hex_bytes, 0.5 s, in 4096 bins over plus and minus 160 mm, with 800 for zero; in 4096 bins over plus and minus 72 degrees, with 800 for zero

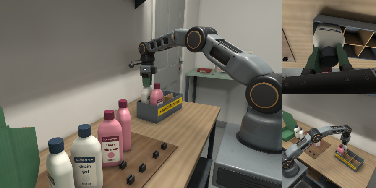R 36 258 1079, 1 100 0, 30 0 95, 34. Base. Camera 456, 0 28 96, 100 0 0

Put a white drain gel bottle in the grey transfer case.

806803878800800800732800800800
